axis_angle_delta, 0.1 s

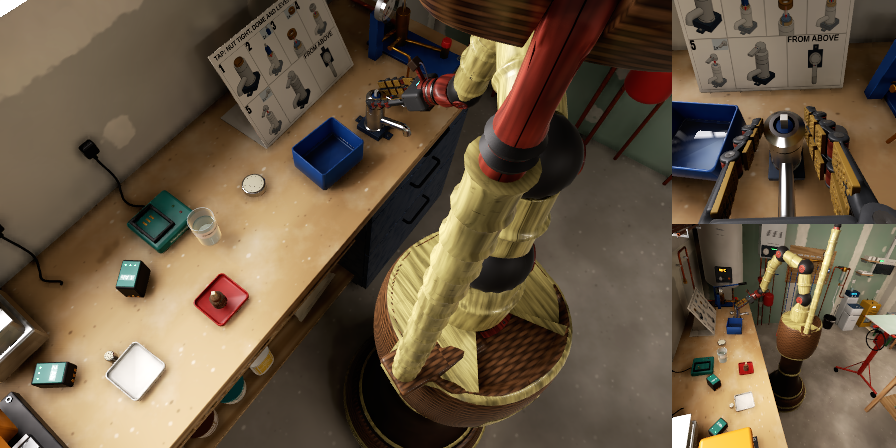R 624 -171 1047, 75 32 -58, 39 -92 0, 54. Base. Camera -136 375 2048, 42 -22 -88, -50 -87 -2

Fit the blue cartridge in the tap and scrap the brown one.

position: 0.0 0.0 -0.4; rotation: -0.88 -0.36 0.31 0.1; gripper: 4.4
base: 0.0 0.0 0.0
